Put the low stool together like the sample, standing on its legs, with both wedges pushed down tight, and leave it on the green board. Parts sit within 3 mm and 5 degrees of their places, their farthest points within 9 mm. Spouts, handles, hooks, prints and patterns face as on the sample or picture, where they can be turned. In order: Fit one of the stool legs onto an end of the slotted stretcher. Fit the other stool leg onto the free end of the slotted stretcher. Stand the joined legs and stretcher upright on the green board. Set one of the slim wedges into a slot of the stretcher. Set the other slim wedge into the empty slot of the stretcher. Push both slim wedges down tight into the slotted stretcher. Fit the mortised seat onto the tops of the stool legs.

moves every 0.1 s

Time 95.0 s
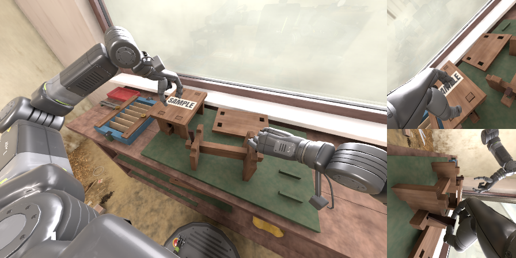C547 R552593317512562577403492521008t519531607i518560609m506545563r490543556l478542551e627569223 L475571356502600498437499422052t515487624i523420626m506420625r490460566l478461559e392553310

R499502496505500499500
R500502498
hold
hold
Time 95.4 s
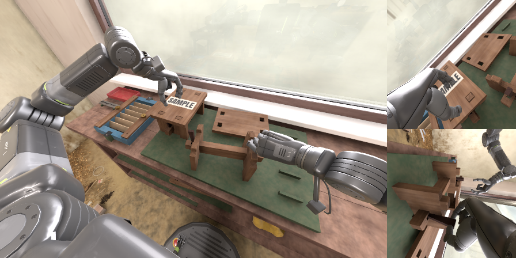C547 R552593316512559580402492520008t518531607i518561609m506545563r490543556l478542551e627571221 L475571356502600498437499422052t515487624i523420626m506420625r490460566l478461559e392553310

Li500499500
Lt516492501i501490499m500496501r500500502
Lt541472494i502473496m500480502r500499519l501501506
Lt552450478i503451483m499457497r497477546l496492530
Lt536435461i502453477m498440482r493427547l487458544
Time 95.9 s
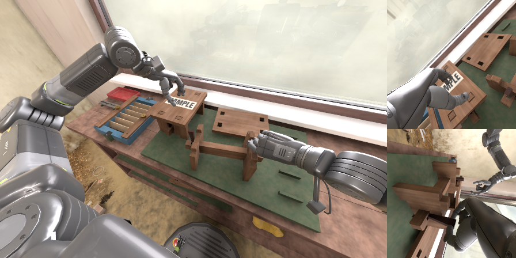C547 R552593316512559580402492520008t518531607i518561609m506545563r490543556l478542551e627571221 L475571355502600498437499422053t556462619i526391621m506398627r490458589l481461570e392553310

Lt496433454i501472482m498455480r493400512l479425523
Rt501521488i505478484 Lt485455468i500488490m499477485r496421485l485427495
Lt490481485i500493494m500490491r500473487l494463487
Lt498500500i496506506m500502502r500497497l499489491
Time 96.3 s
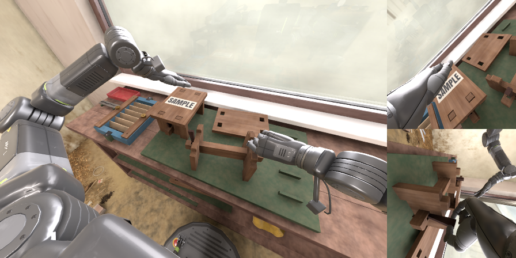C547 R552593316512559580402492520007t518531607i518561609m506545563r490543556l478542551e627571221 L475571356502600498437499422026t559398575i527361602m504353608r483361603l460385593e392553310

Lt498516510i491537523m499544519r501525514l500504503
Lt489530514i491570527m500591504r503567511l507539514
Lt477541508i496579513m502593465r506591477l516572496
Lt470542496i499553501m502557453r506569452l516568467
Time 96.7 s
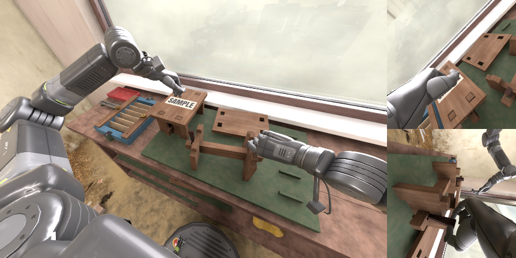C547 R552593316512559580402492520007t518531607i518561609m506545563r490543556l478542551e627571221 L475571355502600498437499422000t546425588i517425629m504440610r487432614l472424603e392553310

Lt477529495i500523497m502517469r503528453l505538460
Lt487515495i499503499r501504478l505508473
Li500503499m500500494r500500492l504500493
Rt501516492i504482489 Lt497503498i501505499l501500496
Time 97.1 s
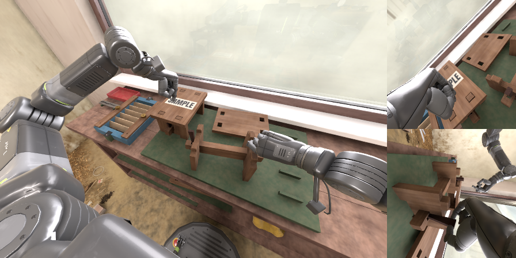C547 R552593316512559580402492520007t518531607i518561609m506545563r490543556l478542551e627571221 L475571355502600498437499422000t523453582i517448626m506457578r490460567l477461562e392553310

Rt500506498i501493497 L501499498500502499500r500500499
Rt500499500i501500500 L502500496501504499500t498502499i500503499
Rt500498500i500501500 L503500493501507498500
R501500499t501497500i500502500 L505500491501509496500
